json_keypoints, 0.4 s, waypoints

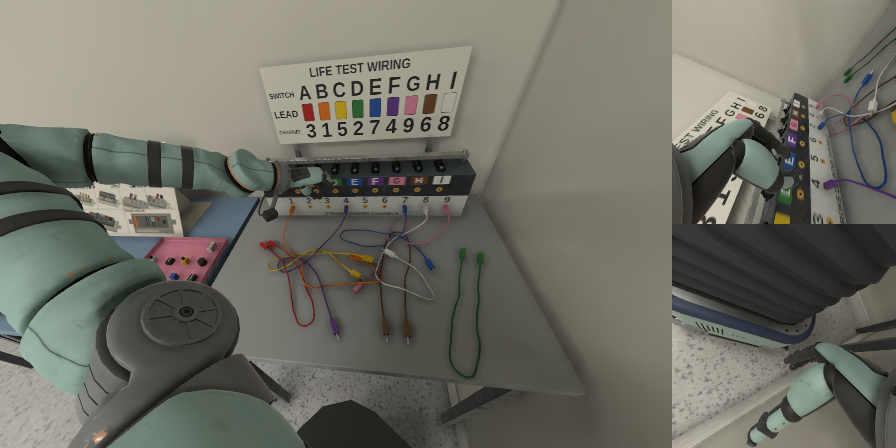R 57 -299 383, -21 -43 -88, 50 72 -47, 81, tips 13 -10 103, 18 89 104, 3 90 105. L 447 402 1025, 49 8 -87, -76 52 -39, 10, tips 13 -24 105, 13 -55 106, 5 -37 63. Base. Head 41 37. Camera 137 58 1348, 51 52 -68, 65 -76 -10
{"right": {"points": [82.2, -247.9, 488.3, 31.6, -335.6, 406.5, 82.1, -262.7, 359.0], "thumb": [12.6, -10.4, 103.3], "index": [17.8, 89.0, 104.3], "middle": [3.4, 89.7, 105.3]}, "left": {"points": [387.3, 393.1, 1128.6, 435.3, 410.0, 1018.9, 458.0, 394.4, 1030.5], "thumb": [12.8, -23.6, 104.5], "index": [12.8, -55.5, 105.6], "middle": [5.1, -36.6, 62.6]}, "base": [0.0, 0.0, 0.000], "head": [0.712, 0.640]}

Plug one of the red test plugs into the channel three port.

{"right": {"points": [82.2, -248.0, 488.2, 31.6, -335.7, 406.5, 82.0, -262.8, 358.9], "thumb": [12.6, -10.3, 103.3], "middle": [3.4, 89.6, 105.3]}, "left": {"points": [364.2, 449.3, 1114.1, 387.4, 491.0, 1003.0, 415.4, 485.2, 1010.7], "thumb": [13.3, -23.9, 104.1], "index": [12.7, -55.6, 105.6], "middle": [4.9, -36.7, 62.0]}, "base": [0.0, -0.1, 0.000]}
